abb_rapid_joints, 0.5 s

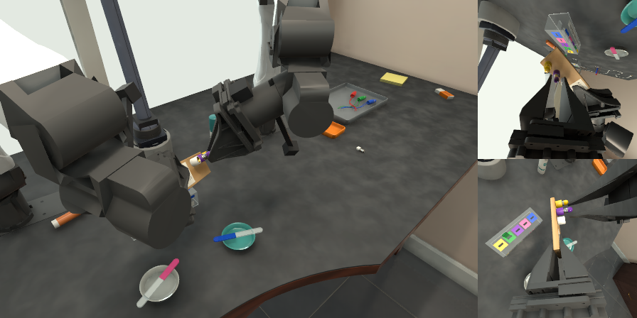R joints 27 15 99 64 45 49, 274 -26 143, -30 64 -71, 44 75 49, 8. L joints 30 7 105 69 30 -83, 251 45 138, -44 -75 -50, 89 -44 -11, 21. Camera 623 -146 447, -66 43 -61, 54 84 0
T_ROB_R: MoveAbsJ [27.5,15.0,98.9,63.5,45.0,49.3], vmax, fine, tool0;
T_ROB_R: g_MoveTo 8.1;
T_ROB_L: MoveAbsJ [29.9,6.6,104.8,69.4,29.7,-83.3], vmax, fine, tool0;
T_ROB_L: g_MoveTo 20.7;

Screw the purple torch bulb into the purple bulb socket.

T_ROB_R: g_MoveTo 0.0;
T_ROB_L: MoveAbsJ [28.2,16.3,98.5,70.4,29.7,-27.1], vmax, fine, tool0;
